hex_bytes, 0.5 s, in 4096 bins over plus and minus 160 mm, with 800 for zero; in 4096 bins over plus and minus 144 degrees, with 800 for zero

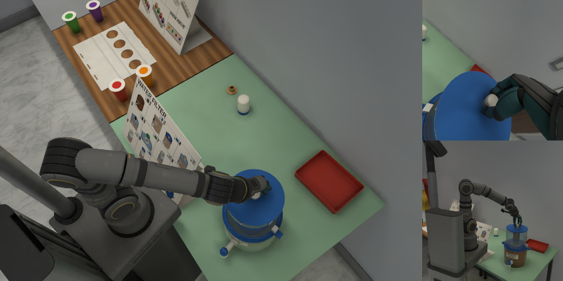R 57 893 336, 1 100 0, 91 -1 42, 16, tips 13 23 104, 17 52 106, 3 53 105. Base. Camera 1199, -6 87 49, 100 7 0

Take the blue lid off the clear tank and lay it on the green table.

82981E5D47FF8008B9FA5800800800800800800800800800800800800
